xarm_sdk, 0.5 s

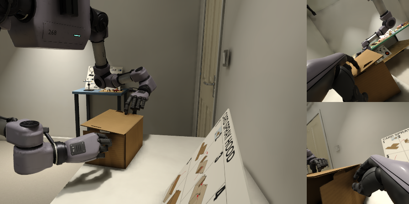R 362 -117 96, -7 91 -42, 85 28 46, 9, tips 15 35 124, 21 58 125, 5 59 125, -11 40 66, -27 38 59. L 305 142 130, 3 -49 -87, -25 84 -48, 45, tips 15 -6 122, 24 -88 122, 5 -44 74, -11 -40 66, -27 -37 59. Base. Camera 825 -656 385, -45 87 -20, 89 46 3
right.set_servo_cartesian([362.3, -116.9, 96.2, 132.4, -51.9, 148.9])
right.set_gripper_position(76)
right.move_thumb(15.2, 34.9, 124.1)
right.move_index(21.4, 58.1, 125.5)
right.move_middle(5.0, 58.7, 125.3)
right.move_ring(-11.3, 40.0, 66.5)
right.move_little(-27.1, 37.8, 59.1)
left.set_servo_cartesian([304.7, 141.5, 130.0, -151.4, -5.7, -166.5])
left.set_gripper_position(399)
left.move_thumb(15.2, -5.8, 121.7)
left.move_index(24.3, -88.1, 122.3)
left.move_middle(5.0, -43.6, 74.3)
left.move_ring(-11.3, -40.2, 65.9)
left.move_little(-27.0, -37.2, 59.2)
base.move(0.0, 0.0, 0.0)

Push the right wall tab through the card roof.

right.set_servo_cartesian([360.7, -110.9, 96.5, 132.5, -51.9, 148.8])
right.set_gripper_position(81)
right.move_thumb(15.0, 34.1, 124.8)
right.move_index(21.5, 58.7, 125.6)
right.move_middle(5.0, 59.1, 125.4)
right.move_ring(-11.3, 40.0, 66.6)
right.move_little(-27.1, 37.8, 59.0)
left.set_servo_cartesian([303.0, 140.7, 125.8, -151.9, -5.8, -166.5])
left.set_gripper_position(386)
left.move_thumb(15.3, -5.7, 121.7)
left.move_index(24.3, -85.0, 122.9)
left.move_middle(5.0, -43.6, 73.6)
left.move_ring(-11.3, -40.2, 66.2)
left.move_little(-27.2, -37.2, 59.3)
